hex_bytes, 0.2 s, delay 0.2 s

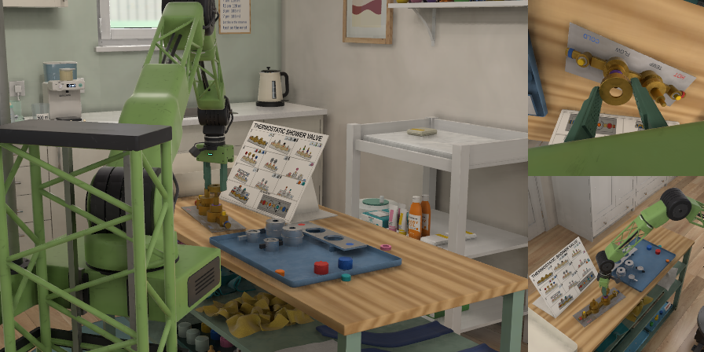R -151 522 2348, 0 100 0, -85 0 53, 47. Base. Camera 628, 0 20 98, 100 0 0

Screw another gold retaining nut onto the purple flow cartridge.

7FE80287B800800800A40800800800
